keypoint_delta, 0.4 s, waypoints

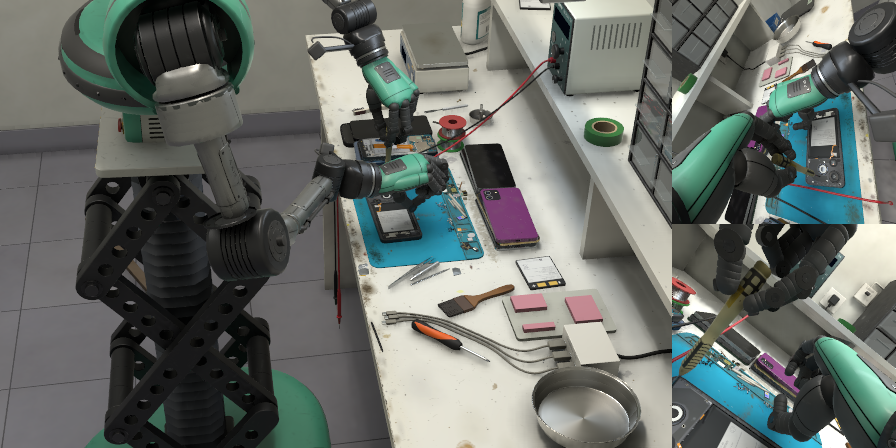R 161 1073 1592, 58 79 19, 75 -62 25, 15, tips 17 26 106, 17 68 108, 7 44 74, -10 40 66, -21 39 59. L 82 999 1671, 3 100 0, -62 2 78, 6, tips 15 -36 124, 24 -56 125, 6 -58 125, -10 -42 60, -21 -41 54. Base. Camera 1888, -1 58 81, 100 1 0

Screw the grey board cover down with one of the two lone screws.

R500500500496503499503497502t500499500i500500500m500500500r500500500l500500500 L502500495497501488504501523t500497499i500502500m500502499r500500500l500500500 B500500500
